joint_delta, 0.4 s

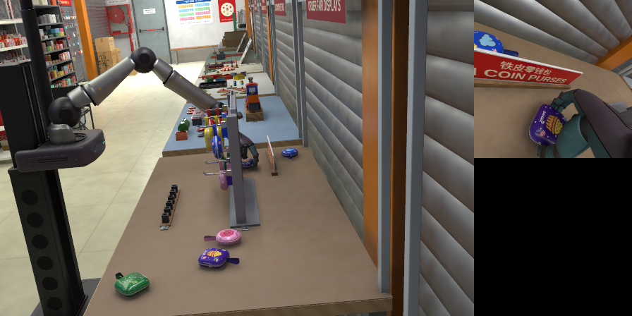R joints -22 64 -11 68 -40 34 90, 711 97 26, 0 0 -100, 76 -64 0, 64, tips 15 8 125, 24 87 125, 7 87 125, -10 40 61, -21 40 55. Torso joints 674. Base. Camera 702 -1714 617, -1 95 -30, 100 -1 -9

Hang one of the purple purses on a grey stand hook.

R421484490495539608586485t502521498i499489500m499488499r500501497l500501497 B500500500
